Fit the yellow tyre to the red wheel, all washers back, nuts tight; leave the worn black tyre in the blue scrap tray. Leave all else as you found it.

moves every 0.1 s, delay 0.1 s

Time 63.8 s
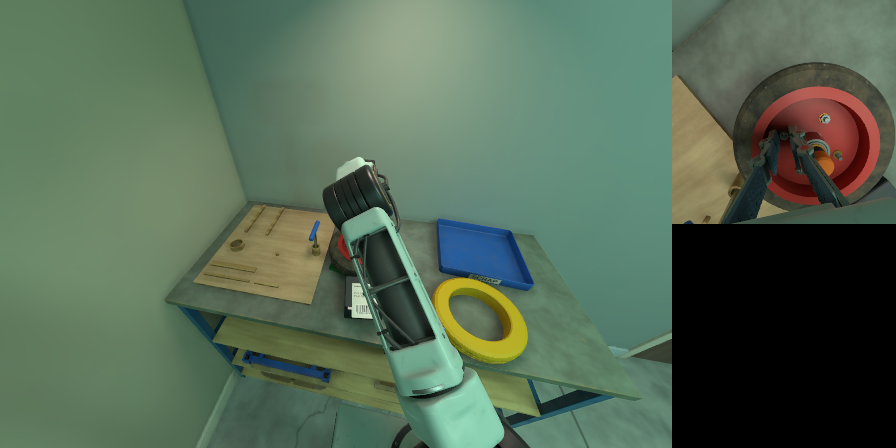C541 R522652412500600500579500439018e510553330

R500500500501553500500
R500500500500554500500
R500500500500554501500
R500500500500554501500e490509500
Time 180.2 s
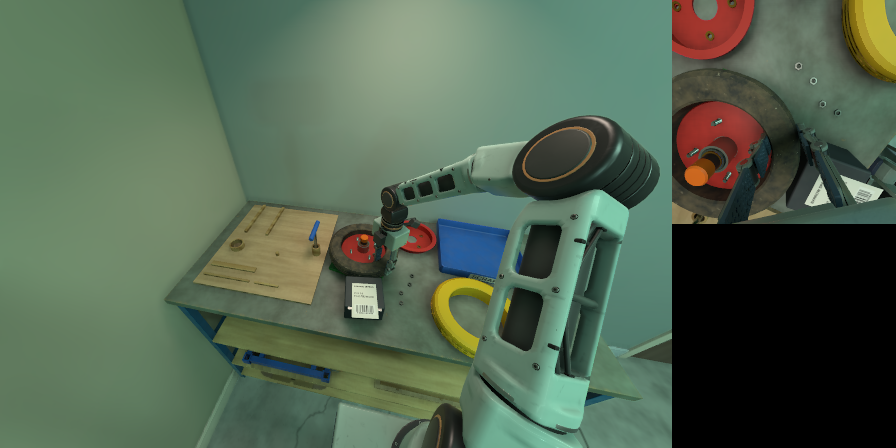C541 R541653378500600500553500415044e569531312

R498483502491500495500
R498483503491500494500
R498483503492500494500
R498483503492500495500
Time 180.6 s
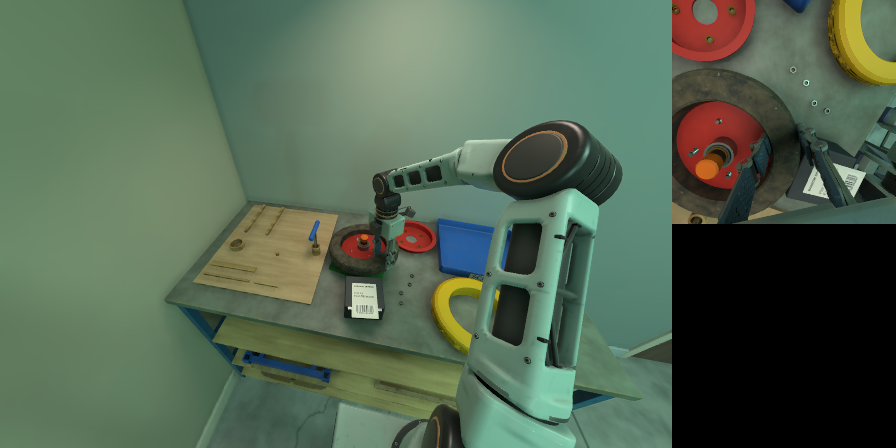C541 R541646379507599488552486416044e565533317

R498484504491500495500
R497484505492500495500
R496483506491500494500
R495484507492500495500
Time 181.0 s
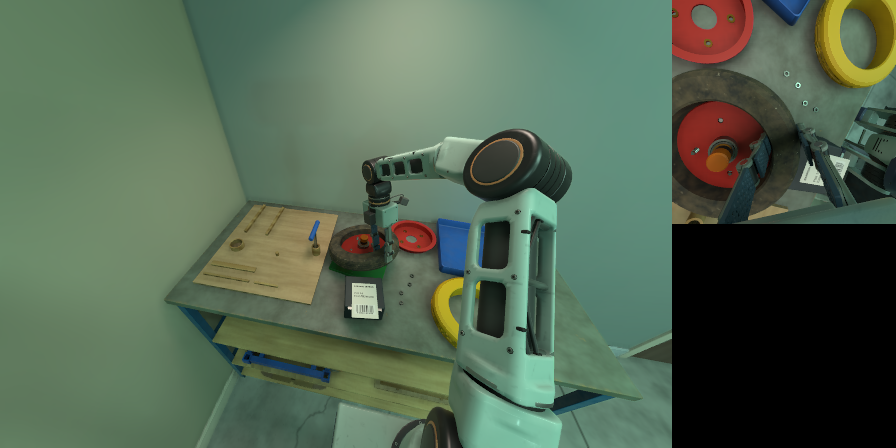C541 R539640381515596476551472419044e559538323

R495485507492500495500
R495485508492500495500
R495486508
R495487508
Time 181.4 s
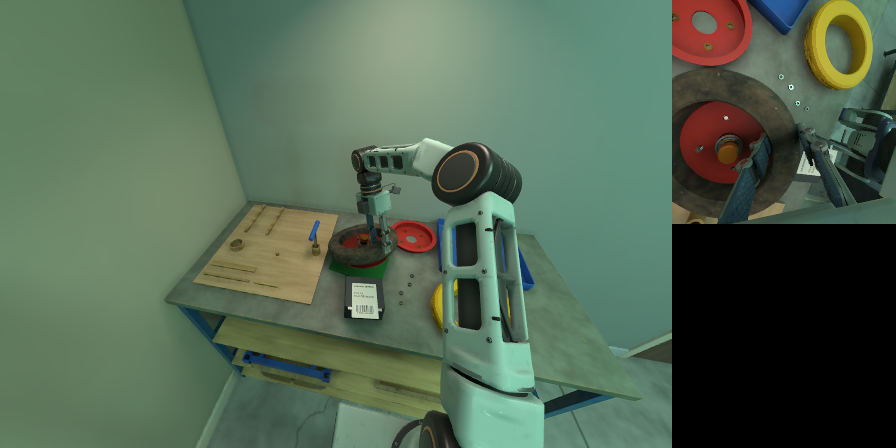C541 R537634384522591465548459423044e552545329

R496489507506500504500
R497490505513500508500
R498488504518501511500e529463469
R498488504519501512500
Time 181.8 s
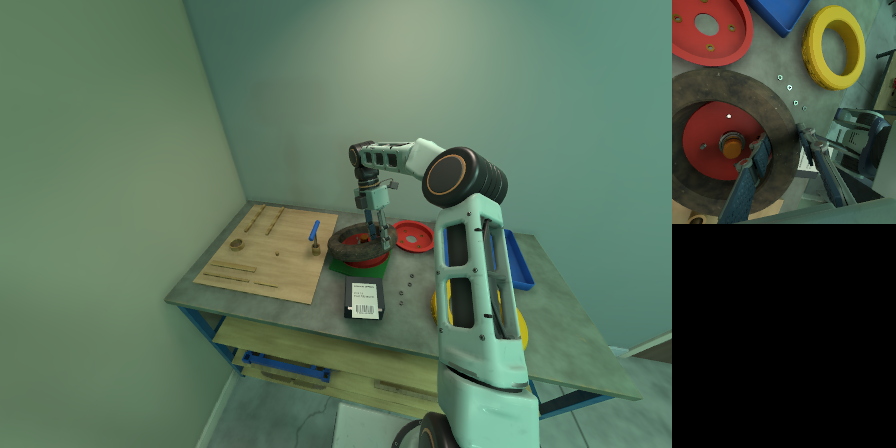C541 R537632385521591465549459423045e551545329

R502489497516500511500
R503491494515500510500
R503491494515501509500
R503491494513501508500
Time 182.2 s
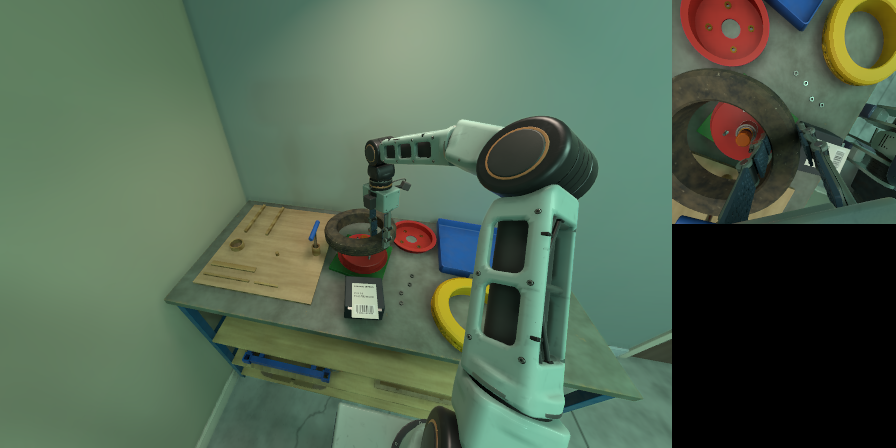C541 R537629385507599488553486416045e562530315

R502493497509500505500
R500496499505500503500
R499498501
hold
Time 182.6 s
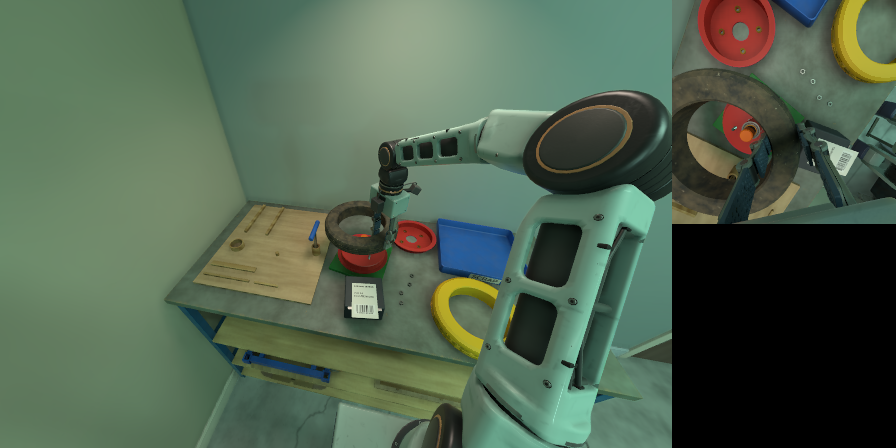C541 R538627383501600500553500415045e565524306

hold
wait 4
R500496500
hold
hold
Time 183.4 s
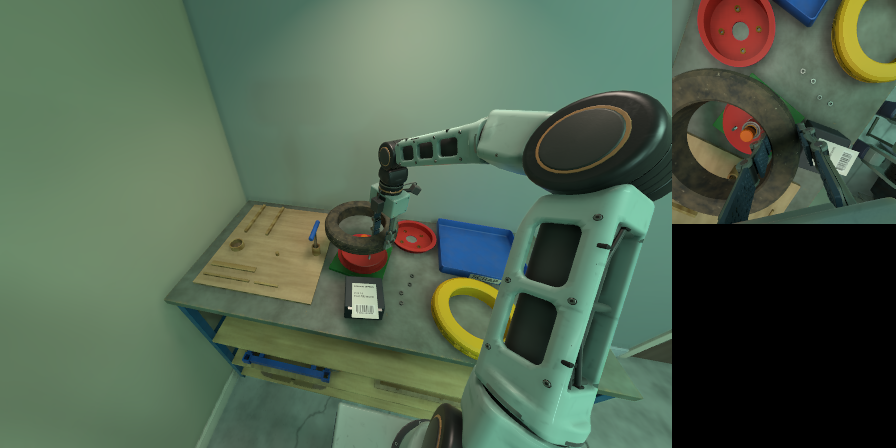C541 R538627383501600500552499415045e565524306

hold
R513496501502505502500
R528495502503511502500
R544496503503516502500
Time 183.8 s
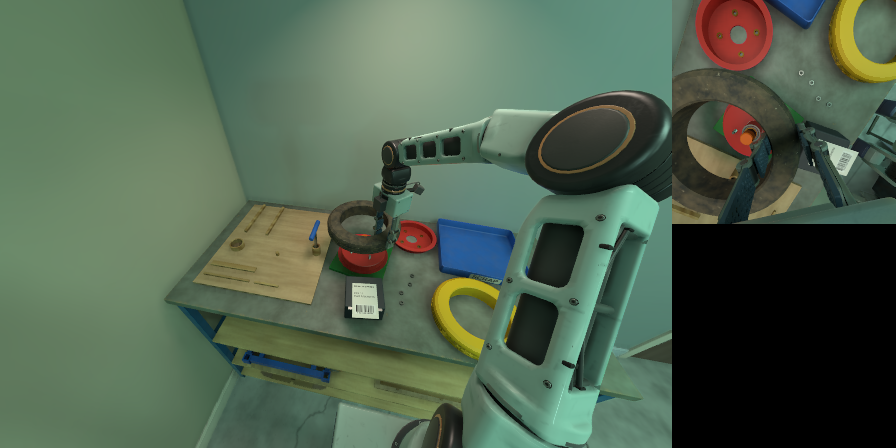C541 R542626383500600500548499412045e566524306

R551496503503518501500e518499488
R554497504503519501500e519501490
R554497504504519501500
R555497503504519501500
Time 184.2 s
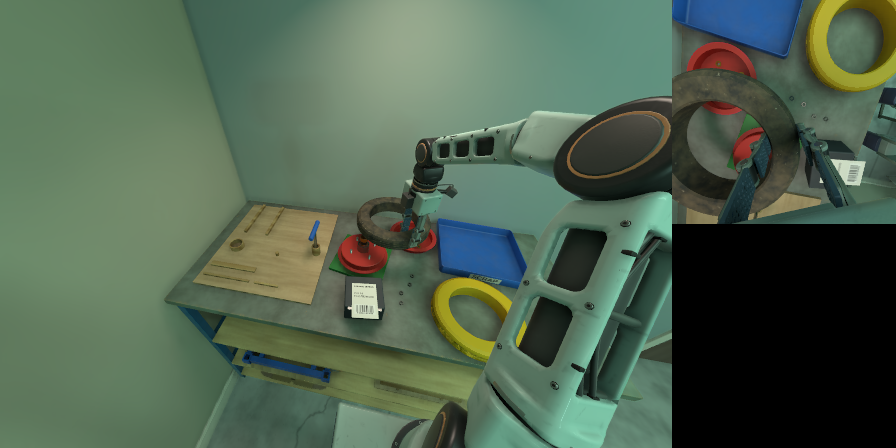C541 R563626385500600501523501403045e572524303

R553497503503518501500
R553498504503518500500
R554497504503519500500e516507498
R553497503503519500500e517509498
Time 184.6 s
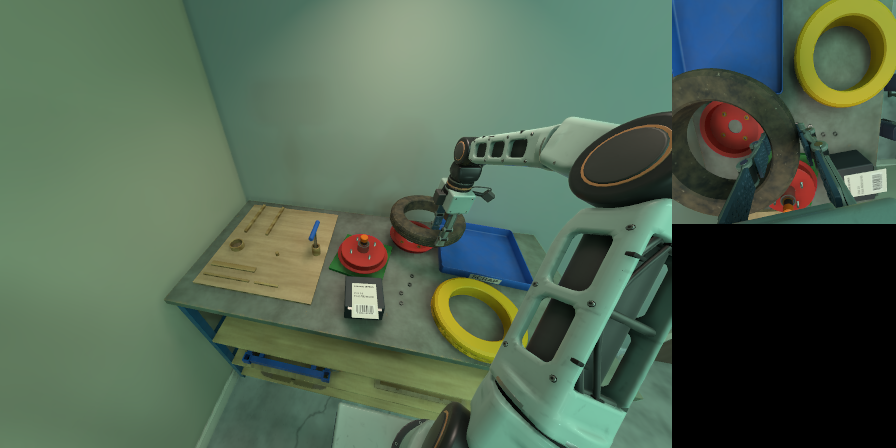C541 R586626386499600501493501400045e577527302

R554497504504519499500e516510500
R554498504504519499500
R552501504504519499500
R547513503504522498500
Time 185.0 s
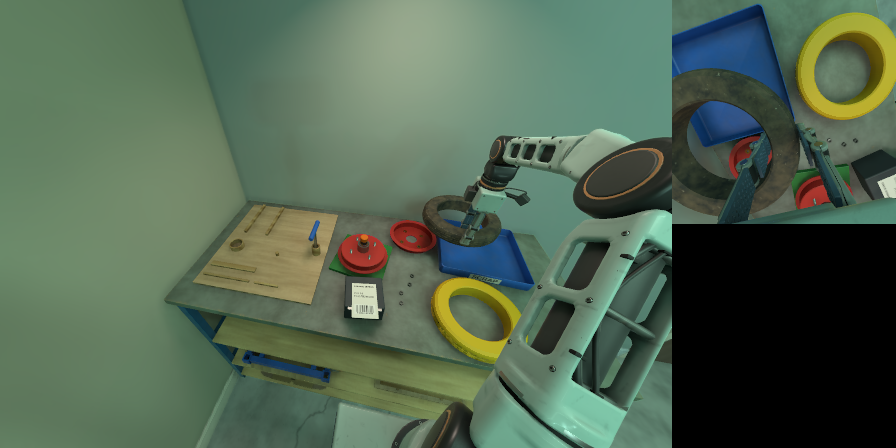C541 R609626388499600502465501406045e585534304

R539527503503524498500
R525540502503523498500
R511546502503520498500e507514508
R501545501503517498500e505512508
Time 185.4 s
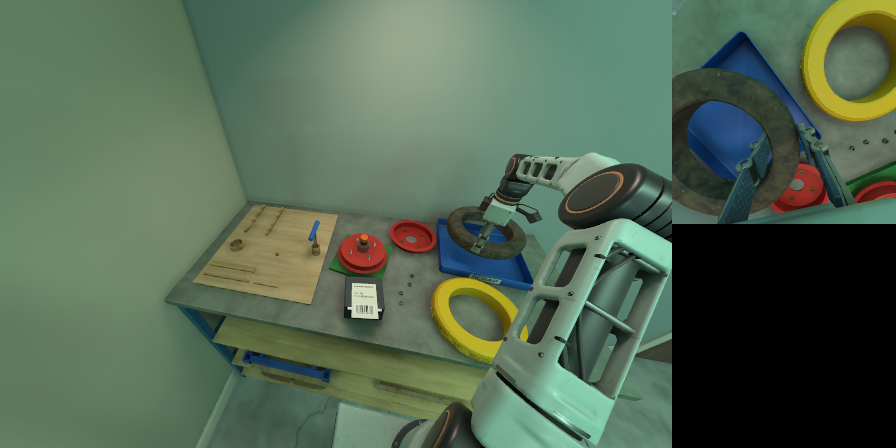C541 R624641388501600502434502425045e590543309

R499540501503514498500e502510507
R499529500503508498500e501506505
R500516500503503498500e500501502
R500509500e500499501
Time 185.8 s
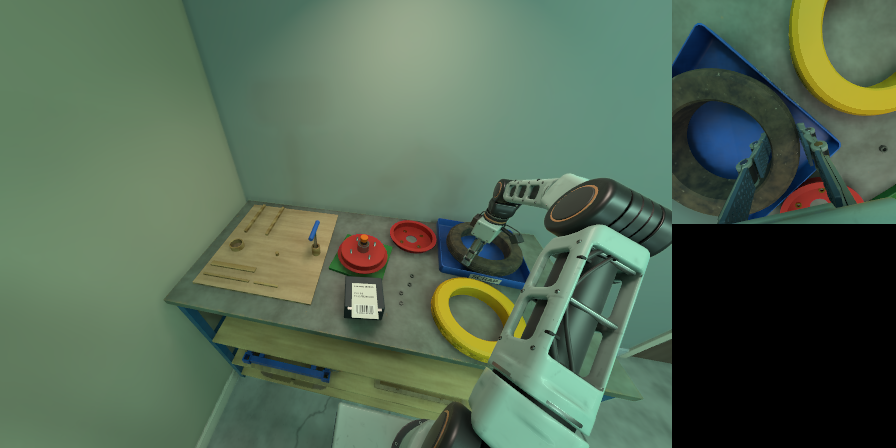C541 R624657389501600503422502438045e592550312

R500508500e500500502
R500504501e498498502
R500502501501500497510e498497500
Re499496498
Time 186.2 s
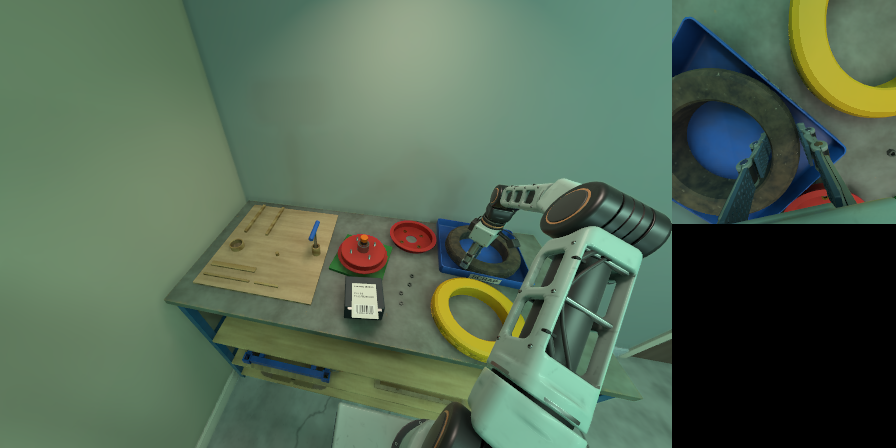C541 R624661389501600503421503438045e593552314

hold
hold
hold
hold
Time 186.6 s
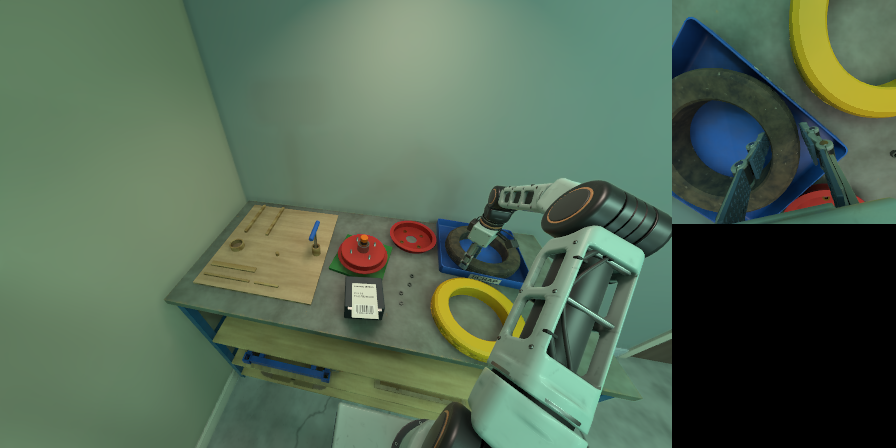C541 R624661389503600504421505438055e592551314

hold
hold
R500501500
hold
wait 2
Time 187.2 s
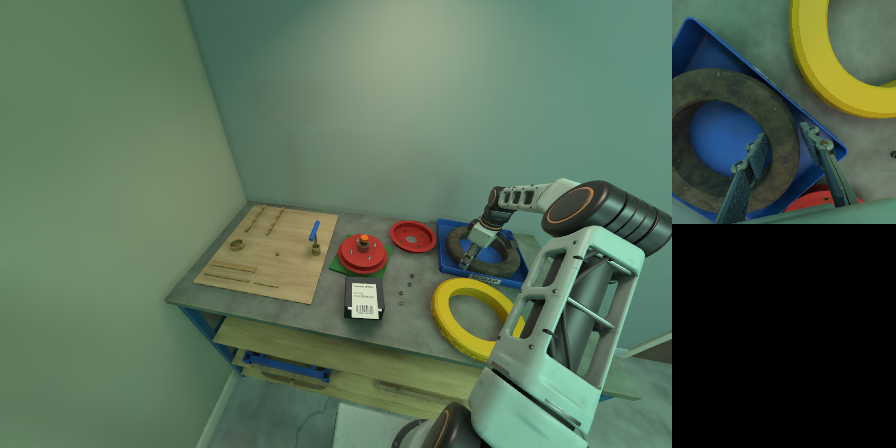C541 R624661389503600504421505438055e592551314

R500486499
R498473496
R491475482500499501500
R483486466499498501500
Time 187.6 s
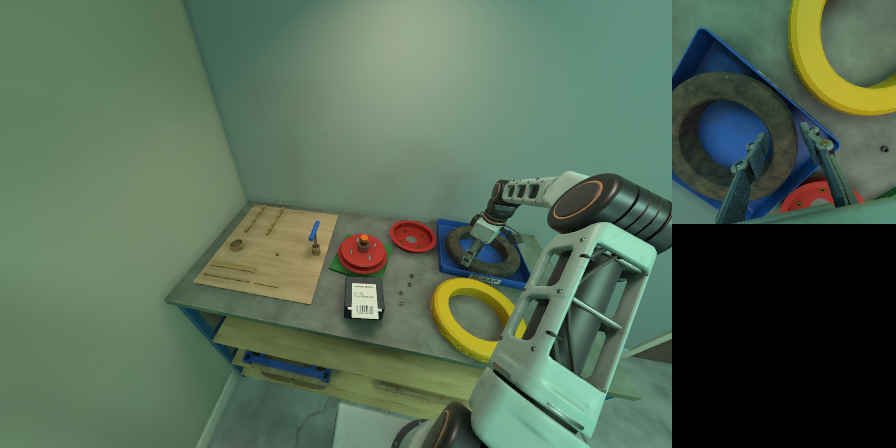C541 R623654388503600504422505438055e591548312

R479494455499497501500
R477497452499497501507
R477499452499498501500e491471471
R477500453498498501500e491474472
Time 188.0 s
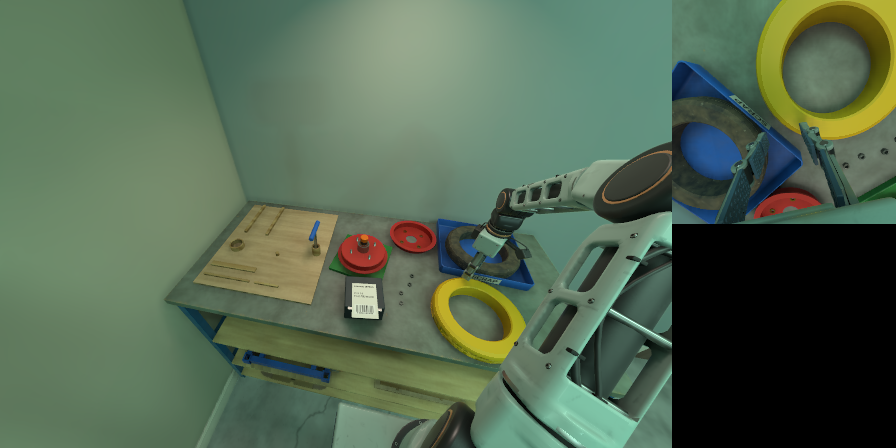C541 R614652368503600504424504435058e587532301

R477500452498498501500e488476473
R477499452498498501500
R477499452499497501500
R477499453499497502500
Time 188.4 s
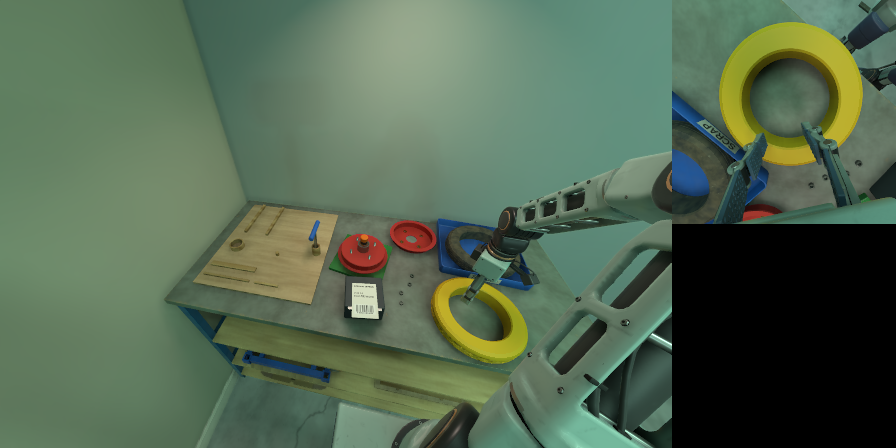C541 R604651348502600503426503433062e581521288

R477500452498498502500
R477500454498498501500
R480499459498498501500e484487479
R483499465e487490481
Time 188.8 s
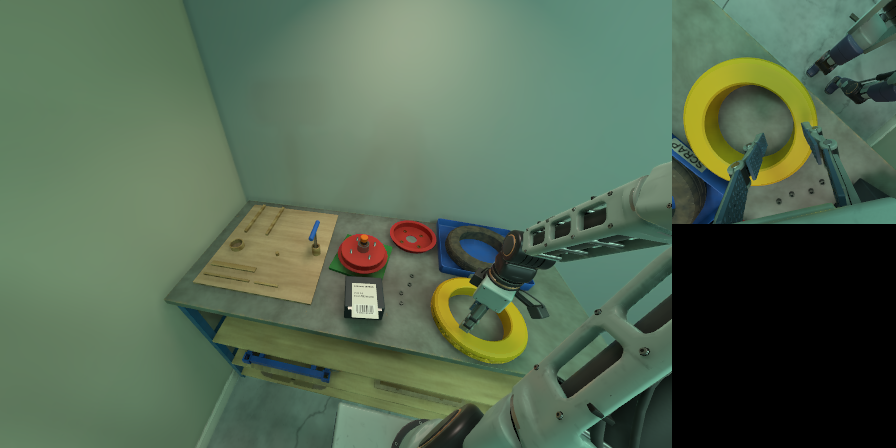C541 R594651327501600502429502430062e573513278

R490500478499499501500
R495500491
R499500498
hold
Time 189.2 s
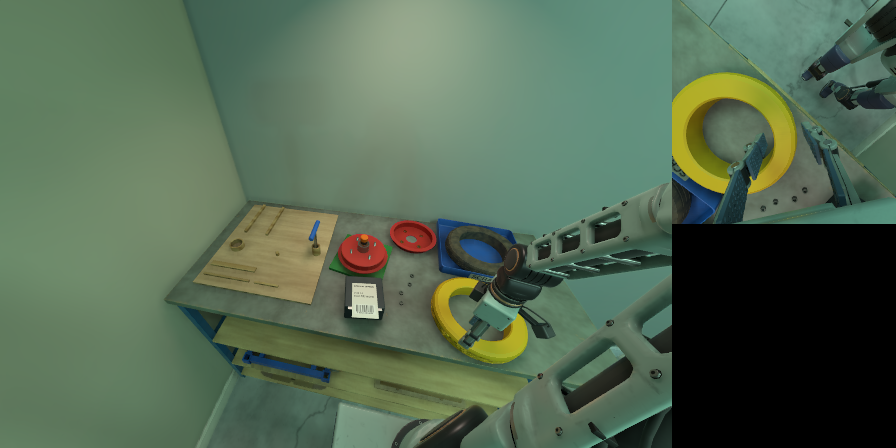C541 R590651319500600501430501429062e568509272

hold
hold
hold
R500511500
R500522499
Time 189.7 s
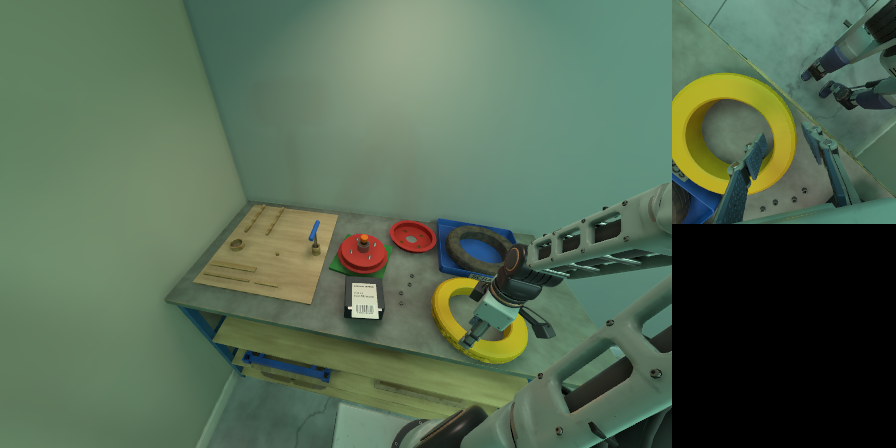C541 R590651319500600501430500429062e568510272

R500526499
R500522500
R500513500
R501505500
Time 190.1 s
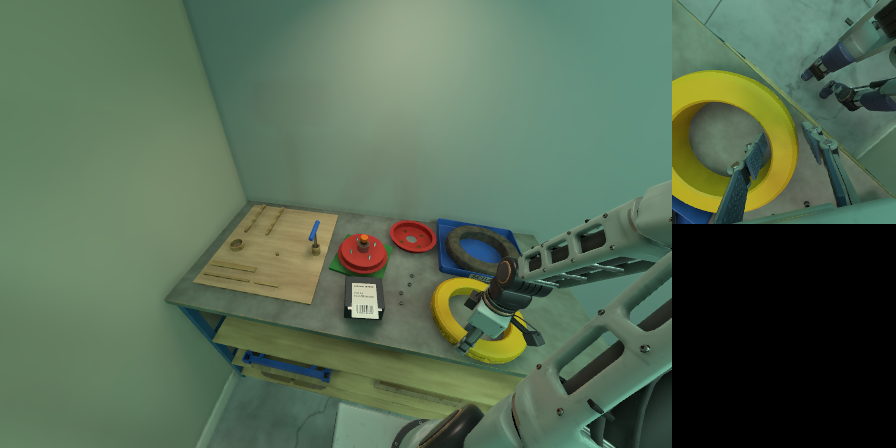C541 R590661319500600500430500429062e575514279

hold
R500500500
R500500500500500500460
R500500500500500500460
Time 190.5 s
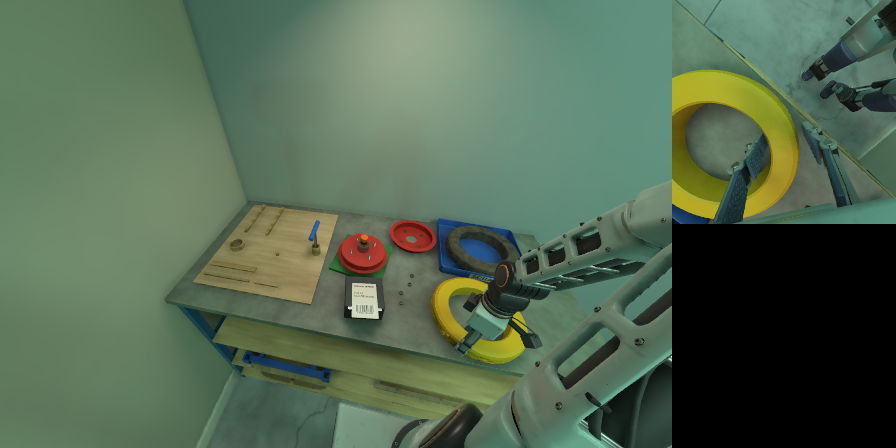C541 R590662319500600500430500429062e575514280

R500500500500500500460
R500500500500500500460
R499500499500500500490
R499500499500500500490
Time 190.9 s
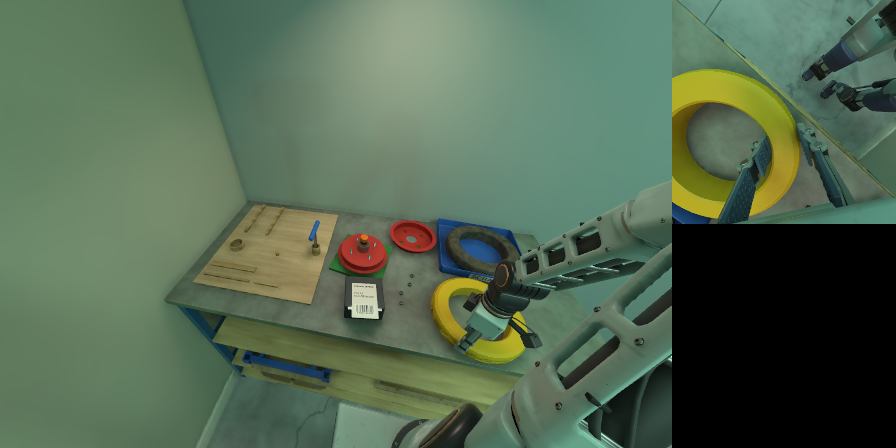C541 R590662319500600501430500429043e575514280

R500500500500500500490
R500500500
hold
hold
R500485500
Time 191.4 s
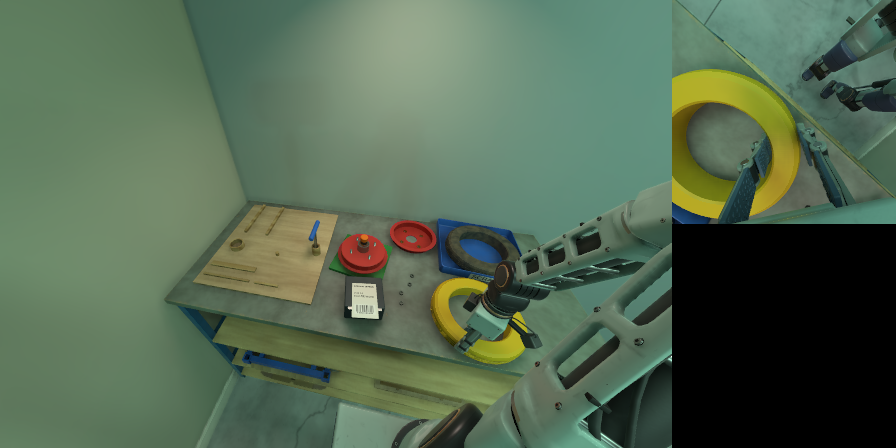C541 R590662319500600501429500429043e575514280

R500468500
R502453502
R500442501
R494441506
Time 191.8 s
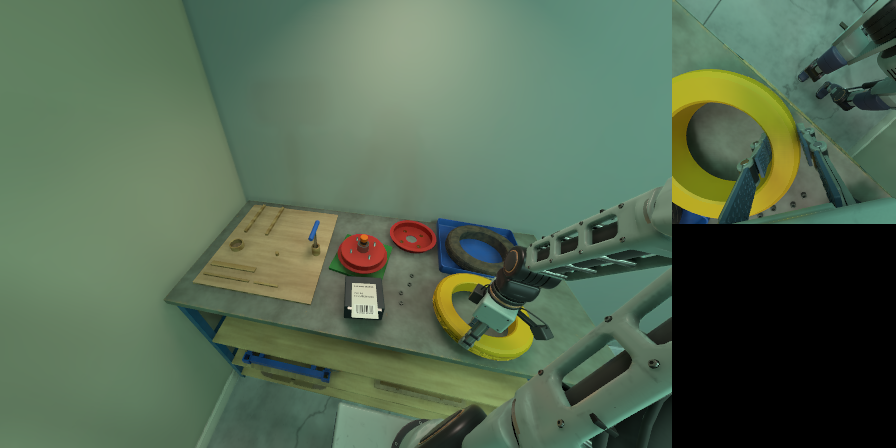C541 R589651319498600499430497429043e568510272

R487447512502500497500
R475461521
R463476530
R456488534
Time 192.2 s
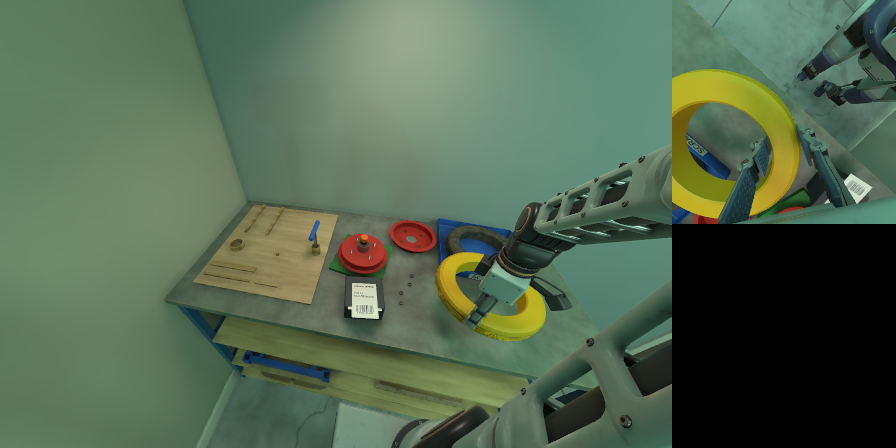C541 R584630323499600499429498429043e551504265

R455495535
R456498534e507502512
R455499535e509503515
R454498536
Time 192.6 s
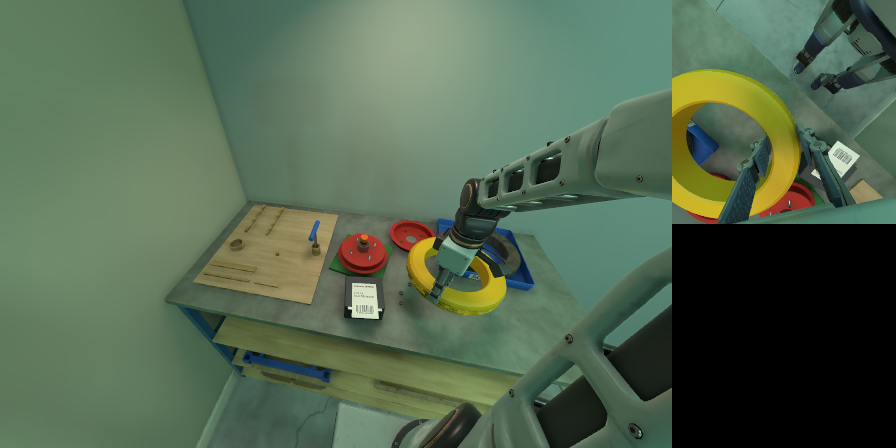C541 R565627338500600498429498429043e552505270

R453498535504499499500
R455498534
R456497533
R456497534
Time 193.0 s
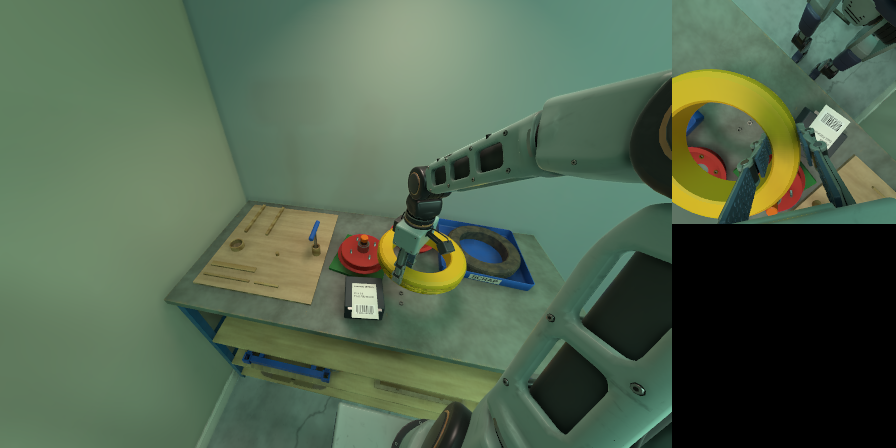C541 R545628353500600499429499429043e556509281

R455497534e497513532
R455498533
R456498533
R456503533e476515530
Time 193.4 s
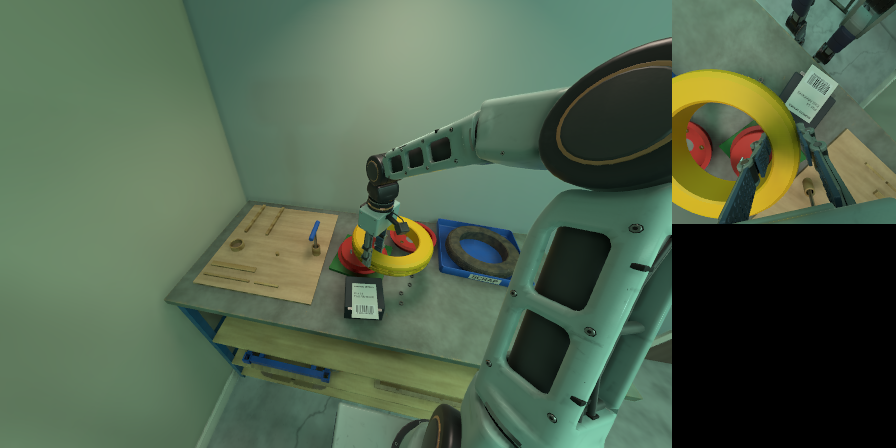C541 R526628367500600499429499429043e555515297

R460511531e467514527
R471523521e467512520
R485530511504500498500e473509514
R496521504e482503505
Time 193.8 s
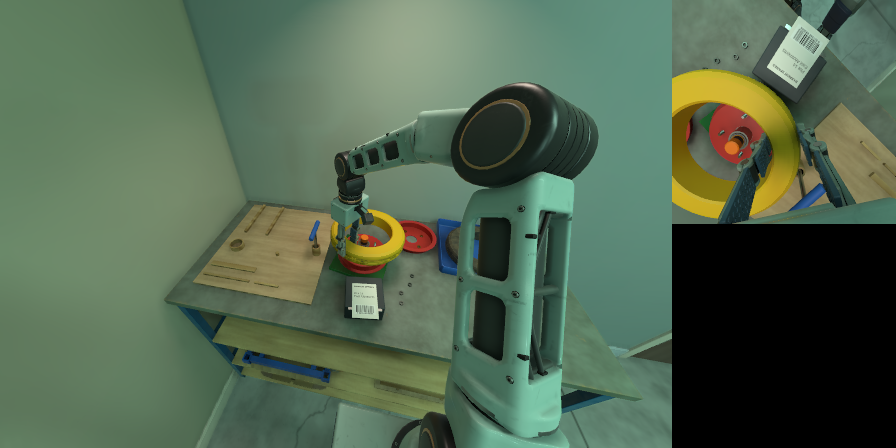C541 R509634380500600498430499429043e545523311

R501508501e488498499
hold
R501498499
hold
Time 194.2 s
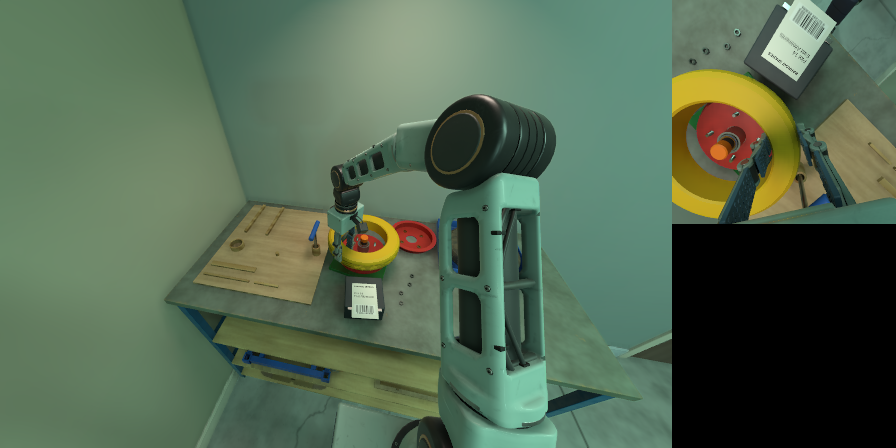C541 R508641381500600500430500429043e541525313

R501497500503500498500
R501497500503500497500
R501497500503500497500
hold
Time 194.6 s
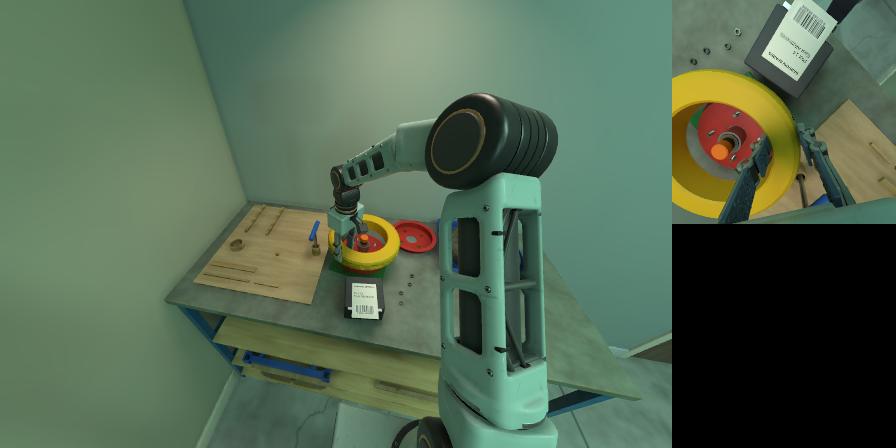C541 R508641381500600501430501429043e540524313

hold
hold
R500497499
R501502499503500497500
R502510498
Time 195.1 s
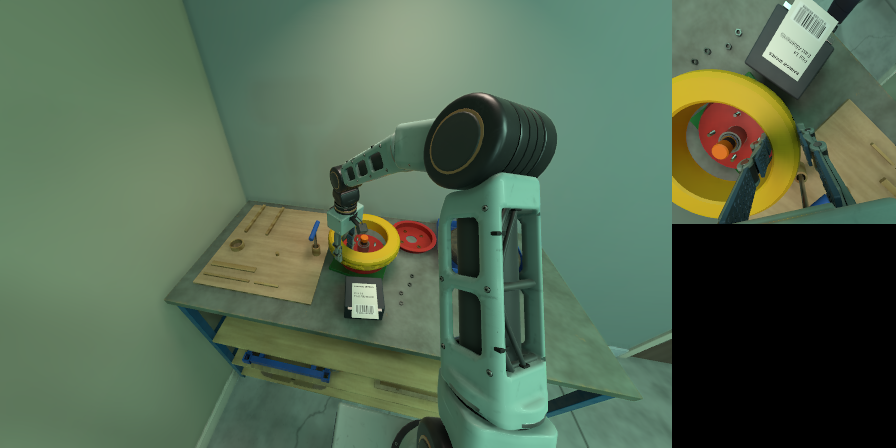C541 R508641381501600501430501429043e540524313

R502515497e495503503
R502513499502500499500e493503503
R501510500502500500500e493503503
R500509499501500500500e497504505
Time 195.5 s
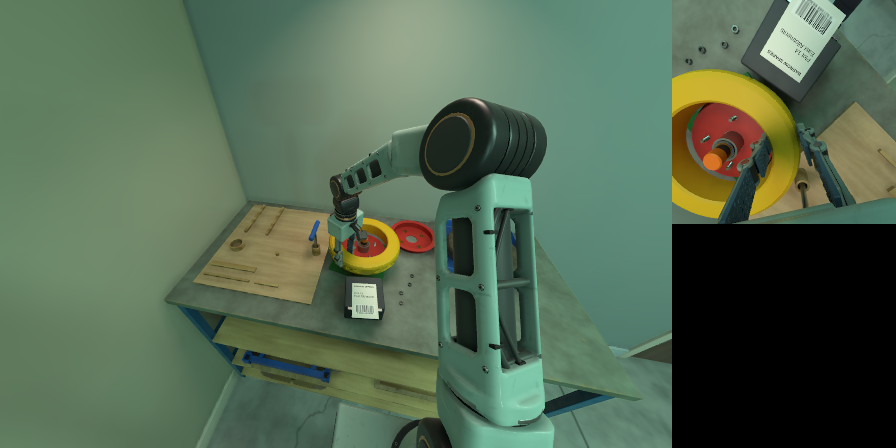C541 R509647381501600502430502429043e539526314

R501509499500500500500e499506507
R500512499498500502500e501508509
R500515499e503511511
R500516499497500502500e504511511
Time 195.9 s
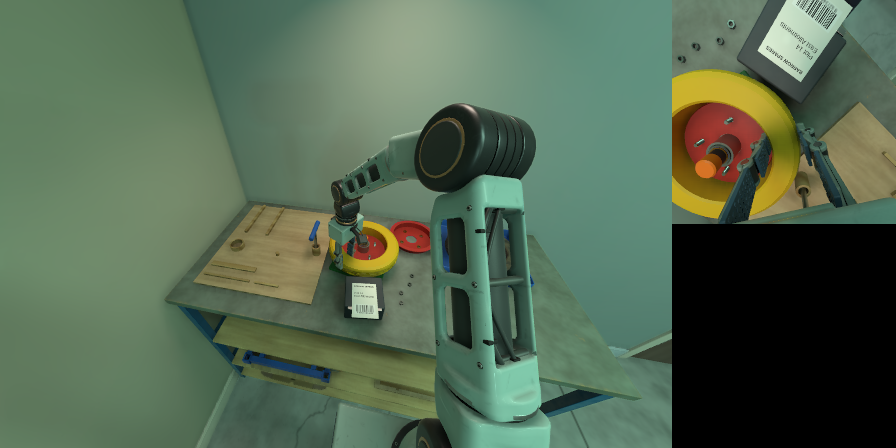C541 R509650381500600501430501429043e539528317

R500512498498500502500e504509509
Re504506506
Re503506505
Re503506505
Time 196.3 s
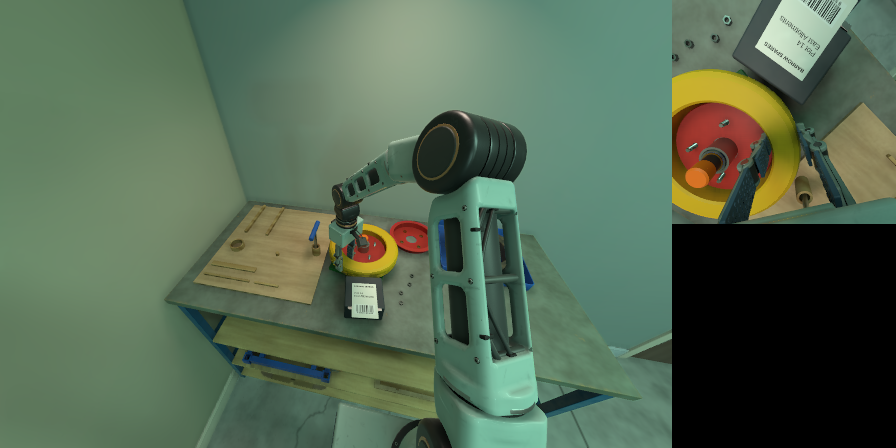C541 R509653382500600500430500429043e539529319

Re503506505
Re503506505
Re503506505
R500505498499500502500e500503503
R500502497501500500500e494499499
R500500497503500498500e490495495
R500496496504500497500e487493492
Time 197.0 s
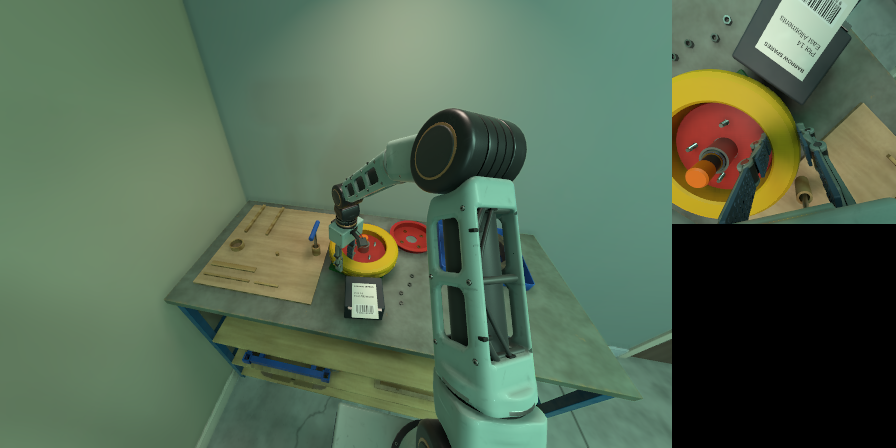C541 R509653381500600501430501429043e538529318

R500495497e489495494
R500496499501501499500e493499499
R500500499499501501513e495500501
hold
